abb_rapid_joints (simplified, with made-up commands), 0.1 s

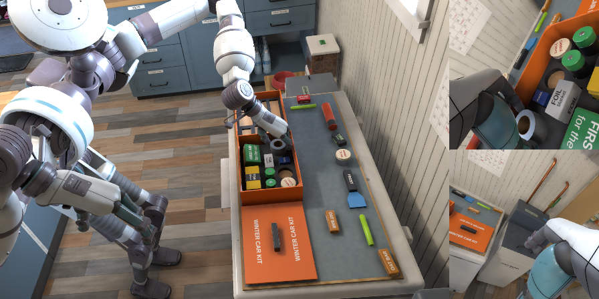R joints 16 76 63 129 91 -106 27, 426 -503 418, 0 -1 -100, 100 0 0, 119, tips 21 -14 152, 30 130 154, 6 130 155. L joints 131 42 -121 123 43 -66 74, 684 118 70, 10 26 -96, -95 31 -2, 38, tips 21 -17 153, 21 -97 155, 9 -54 82. Torso joints 438. Base. Camera 801 -865 1018, -22 69 -69, 97 19 -13
T_ROB_R: MoveAbsJ [16.0,75.9,62.7,128.6,90.7,-106.5,26.7], v10, fine, tool0;
T_ROB_R: g_MoveTo 119.0;
T_ROB_R: Set_thumb [21.3,-13.6,151.9];
T_ROB_R: Set_index [29.9,129.6,153.6];
T_ROB_R: Set_middle [5.7,130.3,154.5];
T_ROB_L: MoveAbsJ [131.3,41.6,-120.6,122.6,43.1,-66.4,74.1], v10, fine, tool0;
T_ROB_L: g_MoveTo 38.3;
T_ROB_L: Set_thumb [21.2,-17.1,153.1];
T_ROB_L: Set_index [21.0,-97.3,154.9];
T_ROB_L: Set_middle [8.6,-54.1,82.2];
Set_torso [438.3];
Set_base [0.0,0.0,0.0];

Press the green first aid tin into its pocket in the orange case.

T_ROB_R: Set_thumb [21.2,-13.5,151.9];
T_ROB_R: Set_index [30.0,129.5,153.6];
T_ROB_L: g_MoveTo 38.0;
T_ROB_L: Set_thumb [21.2,-18.1,153.1];
T_ROB_L: Set_index [20.6,-98.7,154.9];
T_ROB_L: Set_middle [8.6,-54.1,90.3];
